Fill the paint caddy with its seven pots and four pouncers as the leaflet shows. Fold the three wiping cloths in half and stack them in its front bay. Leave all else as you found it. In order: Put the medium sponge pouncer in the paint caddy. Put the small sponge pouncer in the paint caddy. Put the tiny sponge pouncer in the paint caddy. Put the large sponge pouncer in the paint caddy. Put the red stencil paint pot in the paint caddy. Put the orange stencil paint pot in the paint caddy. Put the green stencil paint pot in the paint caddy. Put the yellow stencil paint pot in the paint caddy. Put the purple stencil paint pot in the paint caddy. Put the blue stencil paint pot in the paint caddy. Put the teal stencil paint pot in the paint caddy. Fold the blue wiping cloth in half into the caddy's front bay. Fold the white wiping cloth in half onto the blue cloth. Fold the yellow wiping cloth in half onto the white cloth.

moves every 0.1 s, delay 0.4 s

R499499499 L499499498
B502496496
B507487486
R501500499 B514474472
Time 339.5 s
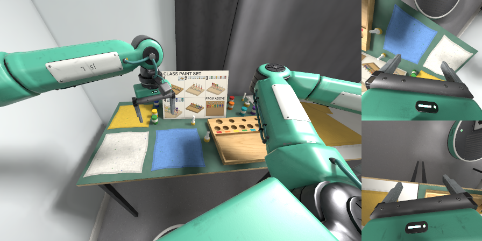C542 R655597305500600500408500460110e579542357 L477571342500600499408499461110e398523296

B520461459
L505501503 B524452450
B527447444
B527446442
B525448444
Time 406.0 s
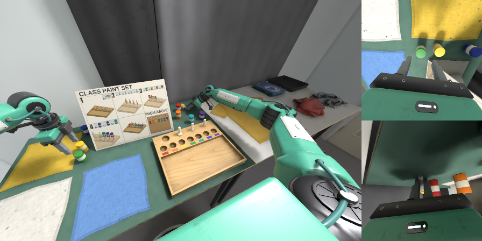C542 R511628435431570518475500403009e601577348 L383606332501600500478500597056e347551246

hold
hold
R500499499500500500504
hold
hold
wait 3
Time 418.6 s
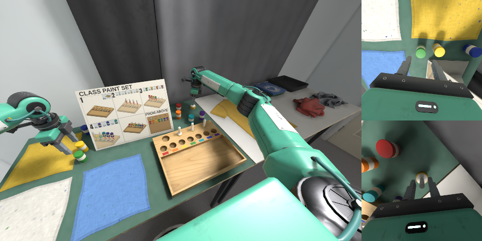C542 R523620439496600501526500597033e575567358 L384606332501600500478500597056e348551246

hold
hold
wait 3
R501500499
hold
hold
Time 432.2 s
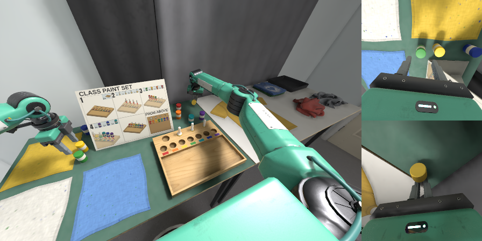C542 R528626455505598518403500526010e565566360 L384606332501600500478500597056e348551246

R500499497500502500500
R500499496500505500500
R500499494500509500500
R500498492500513500500
R500498490500516500500
R500498489500518500500
R500499489500519501500
R500499489500519501500
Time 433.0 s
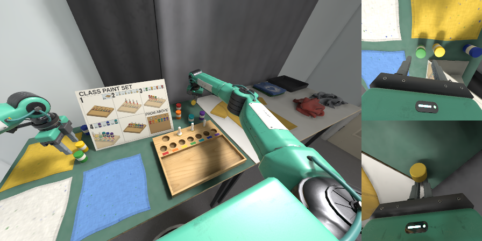C542 R528626453507598517407500538010e566566359 L384606332501600500478500597056e348551246

R501499489500519500500
R500498488500519500500
R499498488500519500500
R499499489500519500500
R499499489500519500500
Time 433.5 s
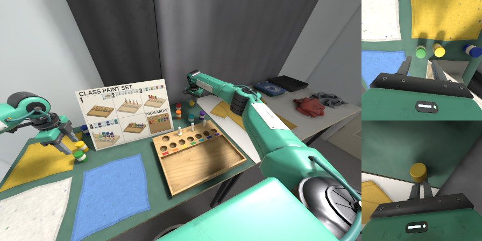C542 R528626448512598514425500566010e568566359 L383606332501600500478500597056e348551246

R499499488500519500500
R499498488500519501500
R500499489499519501500
R500499489499519500500
R500499490500519500500
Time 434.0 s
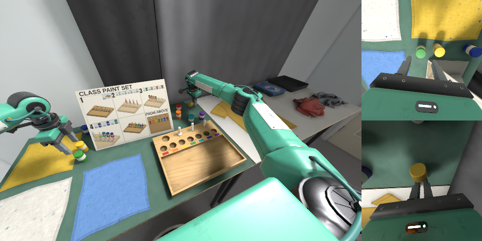C542 R527626443517598509452500588010e569566359 L384606332501600500478500597056e348551246

R499499491500519500500
R500501492500517500500
R500505493500511500500
R500509494
R500508496
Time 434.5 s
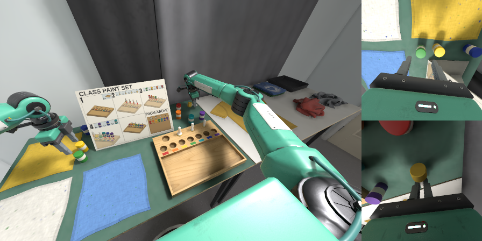C542 R527626438519598503485500599010e570566359 L384606332501600500478500597056e348551246

R500505498
hold
hold
hold
hold
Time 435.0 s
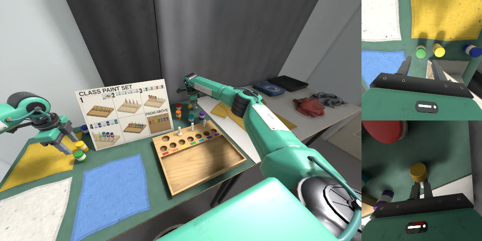C542 R527629436519598501495500600010e570568359 L384606332501600500478500597056e348551246

R501499499
hold
hold
hold
R500499499500500500512
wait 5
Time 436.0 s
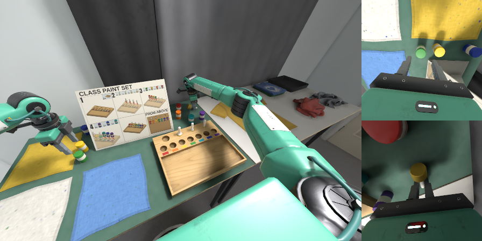C542 R527630436519598501495500600022e570569359 L384606332501600500478500597056e348551246

R500498499500500502500
R500498499500500505500
R499498499500500510500
R498498498500500513500
R497498498499500517500
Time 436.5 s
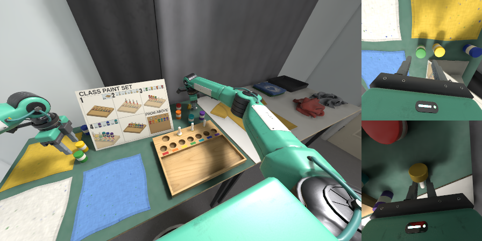C542 R526630436518598501495500600022e570569359 L384606332501600500478500597056e348551246

R497498498499500518500
R498497499499500519500
R498497498499499519500
R499497499499500520500
R499498498499500520500
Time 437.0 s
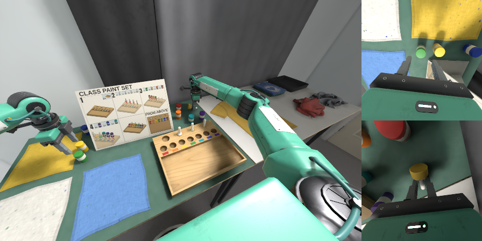C542 R525629436494600500495500600022e579571357 L383606332501600500478500597056e348551246

R500498499499500519500
R500499499499500519500
R499499499499500519500
R499498498499500520500
R500498499499500519500
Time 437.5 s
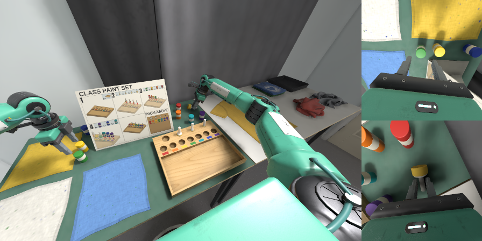C542 R524628436460592498495500600022e588577353 L383606332501600500478500597056e347551246

R500499499499500519500
R499499499500500518500
R500500499500500516500
R500499499500500511500
R500499498499500507500
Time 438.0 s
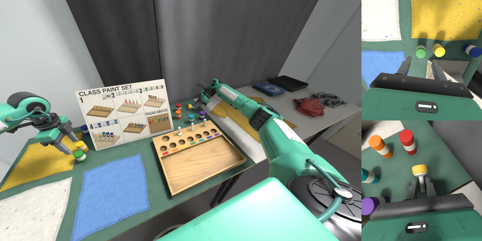C542 R524628436431572496495500600022e592585350 L383606332501600500478500597056e347551246

hold
R500499498500500501500
hold
hold
hold
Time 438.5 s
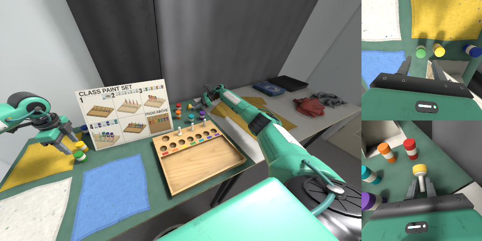C542 R524628436419559496495500600022e593589348 L383606332501600500478500597056e347551246

R500499499500500500487
hold
hold
hold
hold
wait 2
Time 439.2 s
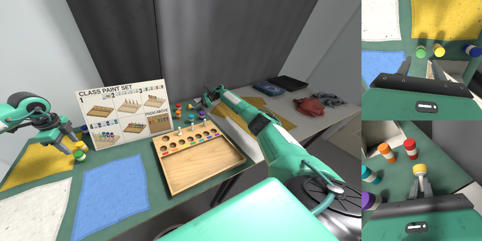C542 R524629436419558496495500600010e592589348 L383606332501600500478500597056e347551246

hold
R500497499
R500495499
R501492499
R501491499
R501491499
R500494498
R500496498
R500498499
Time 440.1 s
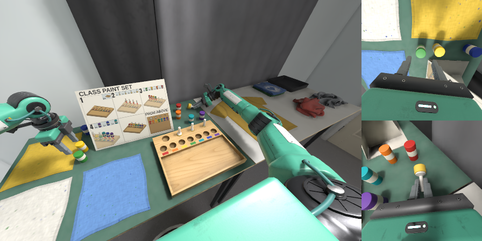C542 R524626436419559496495500600010e593588348 L383606332501600500478500597056e347551246

hold
hold
hold
hold
hold
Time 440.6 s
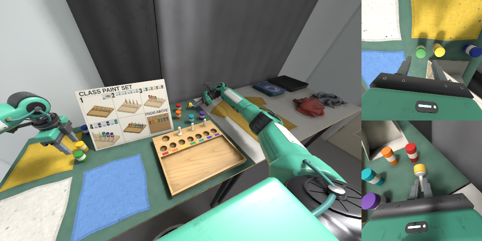C542 R524625436419559496495500600010e593588348 L383606332501600500478500597056e347551246

R500495498498501500500
R500490497496503499500
R500482496492506499500
R500476495489509499500
R501471495487510499500
R500470495486510499500
R499470492485510499500
R499473489485511498500
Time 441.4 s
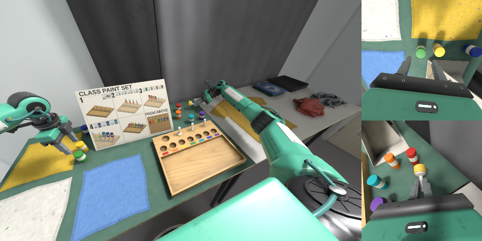C542 R524619435419559496503511599010e596585348 L383606332501600500478500597056e347551246

R498478488485511498500
R498486488485511499500
R497490488485511499500
R498491487485511499500
R497491485485511499500
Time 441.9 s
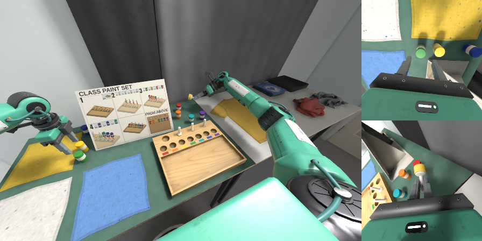C542 R524605432421561496522535591010e601580347 L383606332501600500478500597056e347551246

R496492483485512499500
R496492483485512499500
R496492483485511499500
R496492484485511499500
R496492484485511499500
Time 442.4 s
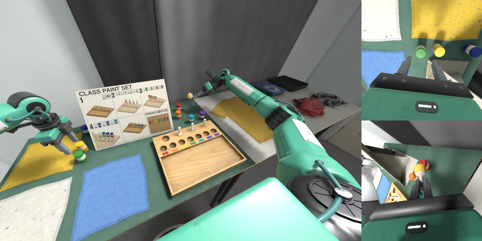C542 R522601425421561496541557571010e607578344 L383606332501600500478500597056e347551246

R497492483485511499500
R496492482485511498500
R496492483485512498500
R496492483485512499500
R497493483484511499500
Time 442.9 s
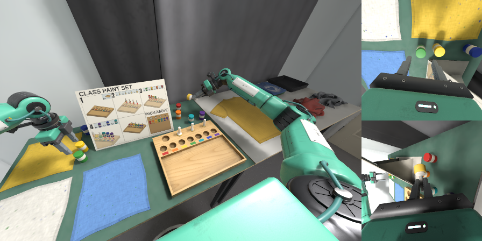C542 R520597417421562495554572543010e613576341 L383606332501600500478500597056e347551246

R497493483484511499500
R496492483485511499500
R496492483485511499500
R495493483485511498500
R494494483485511498500
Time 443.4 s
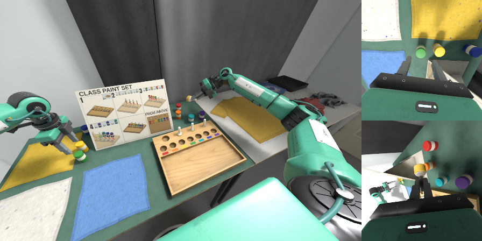C542 R518594409422563494562578510010e617573338 L383606332501600500478500597056e347551246

R492494481485512498500
R490495479485512499500
R486497477485511499500
R483499476485511498500
R482501476486510498500
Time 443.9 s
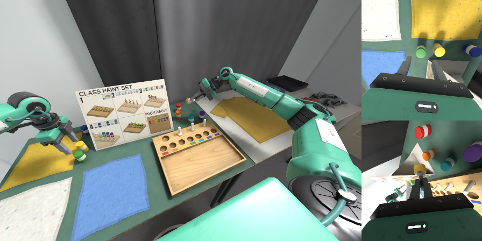C542 R515591400423563493563574475010e621570336 L383606332501600500478500597056e347551246

R482501476487510498500
R482501475487511498500
R482501476487511498500
R481501476486510499500e496496504
R481502476486510499500
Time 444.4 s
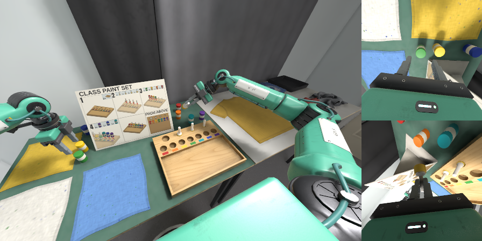C542 R507591388424564492557561445010e622569335 L383606332501600500478500597056e347551246

R481501476486510498500
R481501475486511498500
R481501475486511498500
R481501476486511498500
R482502477486510498500
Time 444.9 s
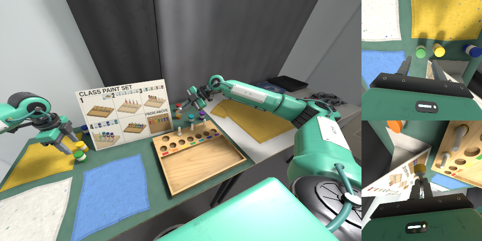C542 R497593377424565491546543422010e620568337 L383606332501600500478500597056e347551246

R483502477486510498500
R485505480487510498500
R487509484489509499500
R490516487491507499500
R491522490493506499500
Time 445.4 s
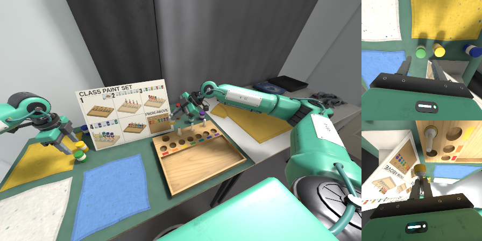C542 R487594365425565489530520407010e617567340 L383606332501600500478500597056e347551246

R493525494494505499500
R496525496495504500500
R498519498497503500500
R499511498498502499500
R499504499
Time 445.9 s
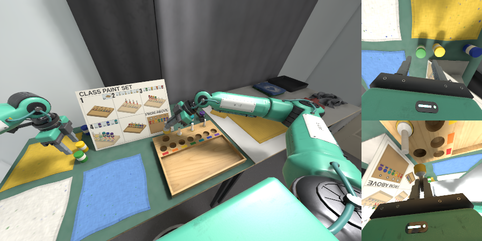C542 R482603359425565489518504402010e613570342 L383606332501600500478500597056e348551246

R500501499500501500500
hold
hold
hold
R499500499
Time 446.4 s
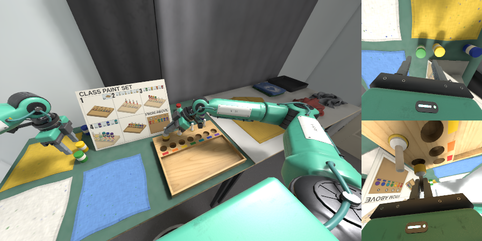C542 R481609359425565489514500401010e613572342 L383606332501600500478500597056e348551246

R499502500
R498504500
R498506500
R498505500
R499503500
R500501499
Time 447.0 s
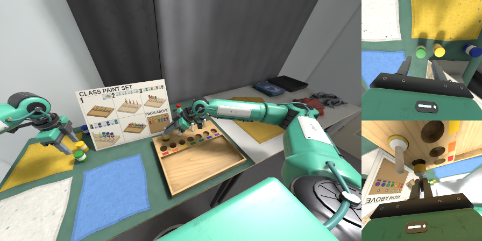C542 R480610359425565490514500401010e613573342 L383606332501600500478500597056e348551246

hold
hold
hold
hold
hold
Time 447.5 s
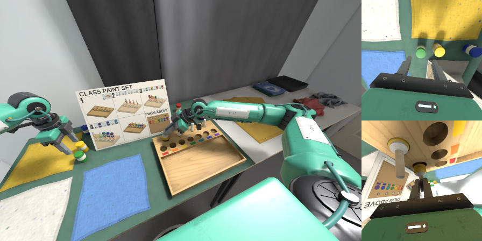C542 R480612359425565490514500401010e612574342 L383606332501600500478500597056e348551246

hold
R501500499
R501502499
R500503499
R500504499
R500505499
R500506499
R500506499
R500506499
R500504499
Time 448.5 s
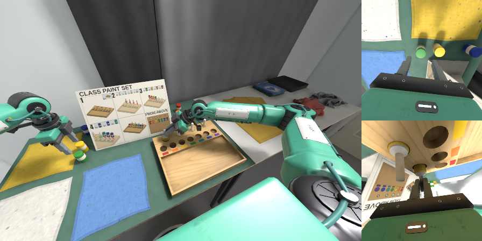C542 R480614359425565490514500401010e612574342 L383606332501600500478500597056e348551246

R500502499
R501501499
hold
hold
R500499499500500500518
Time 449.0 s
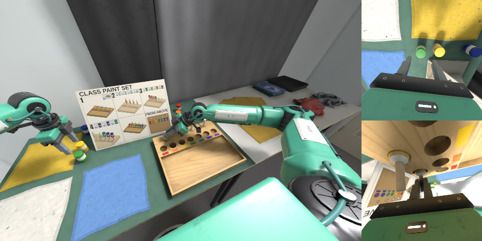C542 R480617359425565490514500401010e612576342 L383606332501600500478500597056e348551246

hold
hold
hold
hold
hold
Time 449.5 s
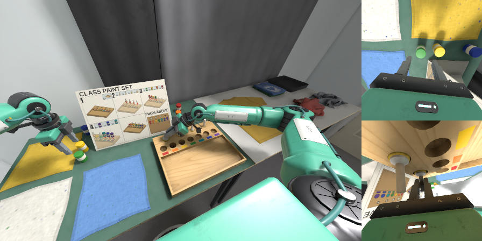C542 R480618359425565490514500401028e612576342 L383606332501600500478500597056e348551246

R501495499500500499500
R501489499500499498500
R502479499500498497500e496488505
R503471500501498495500
R505465502501498494500
R508463505501497493504
R514469514502496491500
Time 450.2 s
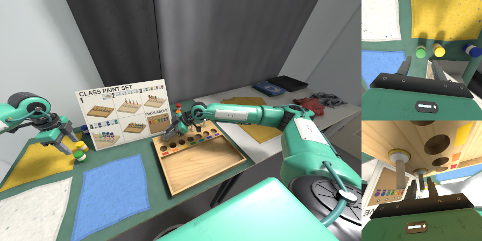C542 R480615359426567489515500401028e611573343 L383606332501600500478500597056e347551246

R520476522503495489507
R523485528503495490500
R525491532503495490504
R526496533502495491500
R526496533502495491504
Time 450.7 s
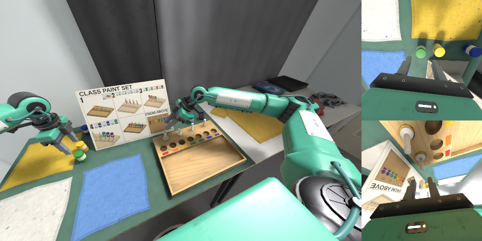C542 R485598364436576487520500402036e609564345 L383606332501600500478500597056e348551246

R527496533503496491500
R526495533504496491505
R524496534503495490500e488489508
R520498535503495490500
R512501538503497492500
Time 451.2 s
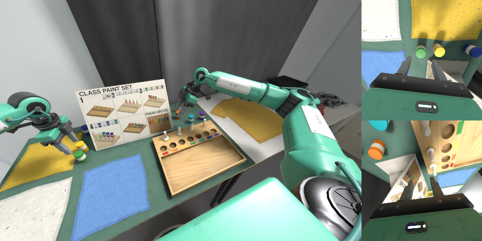C542 R498594380451586485530500404044e607560347 L383606332501600500478500597056e347551246

R503504540503498494500
R496507539503499495500
R491509539503499495503
R489510538502499495500
R488511538502499496500
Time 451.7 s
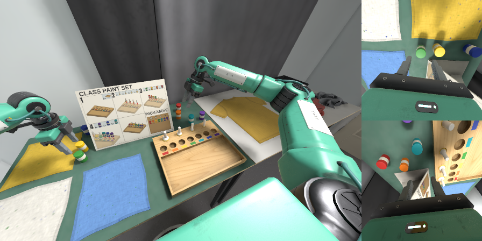C542 R508594400466593486537499407049e598556351 L383606332501600500478500597056e347551246

R489514537503500496500
R490518533503500495500
R491523524
R493526514
R496523506501500500500
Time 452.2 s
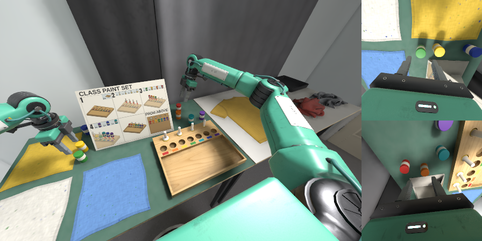C542 R503599420474596488539499408052e578555358 L383606332501600500478500597056e348551246

R499514501
R500506498
R500501498
hold
hold
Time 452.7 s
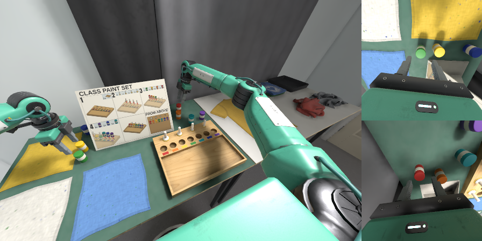C542 R500610429478597490539499408052e568559360 L384606331501600500478500597056e348551245

hold
R499501499
R498503499
R495506499501500500500
R493509500501500500497
R494514500
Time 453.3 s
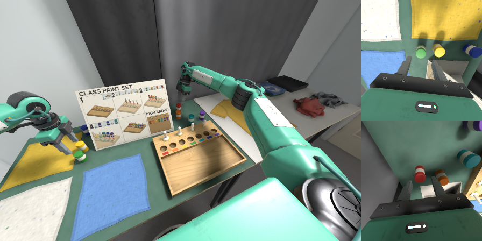C542 R500612429478597490539499408052e568560360 L384606332501600500478500597056e348551246

R498518499
R500518499
R500515499500500500495
R500509499
R501505498
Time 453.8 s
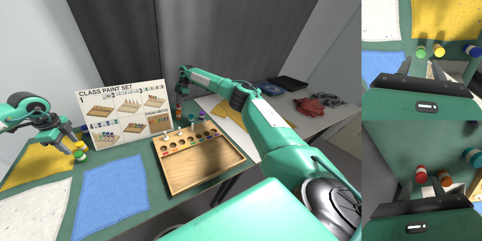C542 R497617430478597491539500408052e566563360 L384606332501600500478500597056e348551246

R501502499
hold
hold
hold
R500499498501500500497
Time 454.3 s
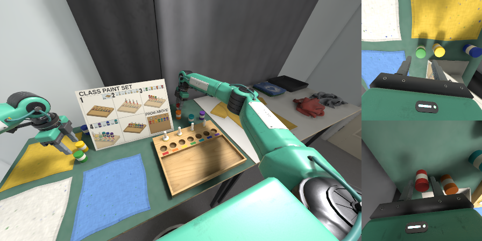C542 R497623430478597490539500408046e565565360 L384606332501600500478500597056e348551246

hold
R501499499500500500497
hold
R500498499500500500497
hold
R501499499500500500497
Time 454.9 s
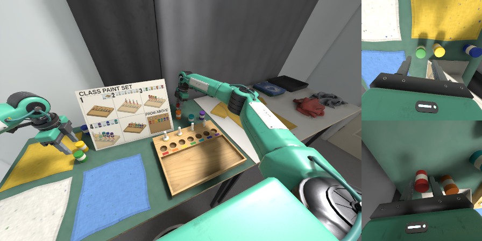C542 R497624430478597491539500408040e565565360 L384606332501600500478500597056e348551246

hold
R501499499500500500497
hold
hold
hold
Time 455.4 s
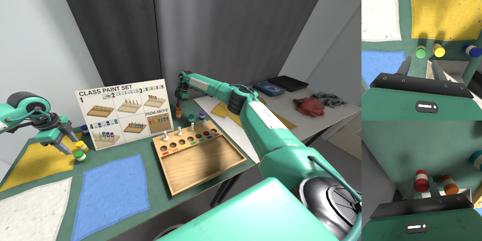C542 R497623430478597491539500408034e565565360 L384606332501600500478500597056e348551246

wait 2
R501495499
R502489499
R503478499
R504469499
R505461499
R506457497
R508459488500499501500
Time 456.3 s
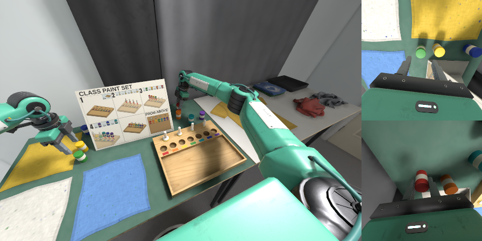C542 R497621430478597491539500408033e566563360 L384606332501600500478500597056e348551246

R511465477500498501500
R513477466500497500500
R514487459500496500500
R513494456500496500500
R513497455499496500500e535499489
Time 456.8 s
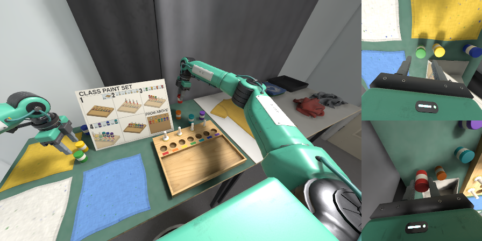C542 R500601427478597491540500408033e574555359 L384606332501600500478500597056e348551246

R513498454499496500500
R512498455499496500500
R510499454499496500500
R506499454500496500500
R498500454500495500500
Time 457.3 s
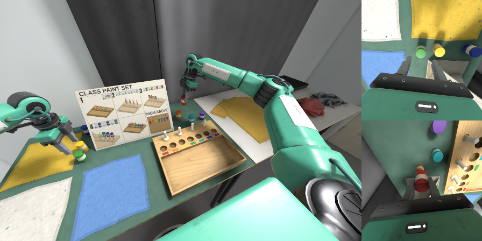C542 R507597406479597490546501411033e594554353 L383606332501600500478500597056e348551246

R490500455499495500500
R482501457499495500500
R476501460499495500500
R474501462499495500500
R474501462500496500500e483498508 Le501500502
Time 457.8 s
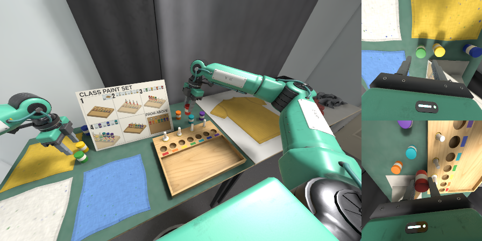C542 R509596383479597489552501415033e604555349 L383607332501600500478500597056e347551246

R474501462500496501500e482498508
R474501463500496501500e478500509
R473503463499495500500e476500510
R474508464499494500500
R476517469
